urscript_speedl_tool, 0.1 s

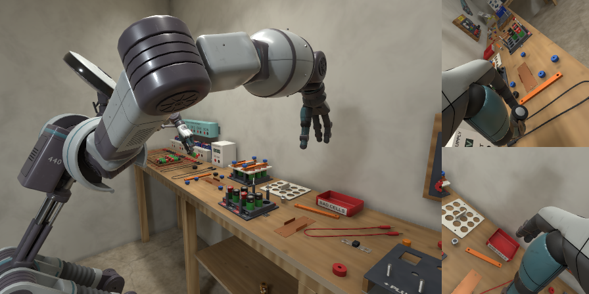R 304 151 787, 0 100 0, 70 0 72, 119, tips 21 -14 152, 30 130 154, 6 130 155. L -202 325 1467, 22 97 5, -60 10 80, 12, tips 22 -35 152, 23 -80 154, 9 -56 79. Base. Camera 464, -1 20 98, 100 3 0

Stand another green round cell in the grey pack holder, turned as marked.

speedl(in_tool([0.000, 0.000, 0.000, 0.00, 0.00, 0.00]), a=5) # right
rq_move(0) # right
set_thumb([0.000, 0.000, 0.000]) # right
set_index([0.000, 0.000, 0.000]) # right
set_middle([0.000, 0.000, 0.000]) # right
speedl(in_tool([0.011, -0.270, 0.006, -0.04, 0.41, 0.01]), a=5) # left
rq_move(255) # left
set_thumb([0.000, 0.000, 0.000]) # left
set_index([0.000, 0.000, 0.000]) # left
set_middle([0.000, 0.000, 0.000]) # left
set_base([0.000, 0.000, 0.00])
